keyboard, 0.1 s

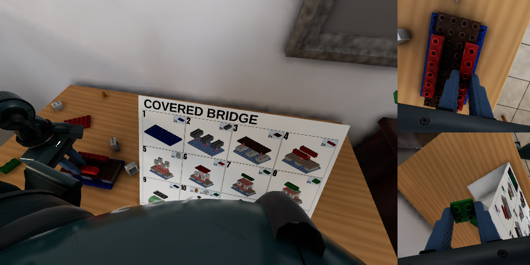R 342 181 228, 0 100 1, -52 1 -86, 31. L -332 440 245, 12 99 -1, -17 1 -98, 14. Base. Head 22 50. Camera 513, 0 77 64, 100 0 0

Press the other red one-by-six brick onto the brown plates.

R> x31 L> f1 x14
